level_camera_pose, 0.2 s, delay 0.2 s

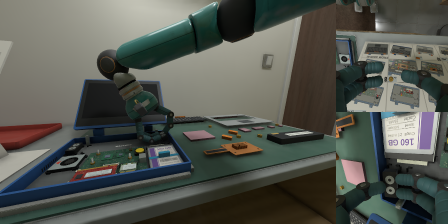R -17 135 331, 51 85 14, -82 53 -22, 14, tips 0 -18 131, 12 13 131, -12 13 131. L -400 -85 84, -1 100 0, -97 -1 -25, 24, tips 0 22 129, 12 -20 131, -12 -20 130. Base. Camera 163, 0 18 98, 100 0 0
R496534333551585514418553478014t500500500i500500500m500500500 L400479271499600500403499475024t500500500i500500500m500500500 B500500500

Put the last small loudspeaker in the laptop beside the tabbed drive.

R496535333549586514417551478000t500509495i500494497m500495498 Lt500501500
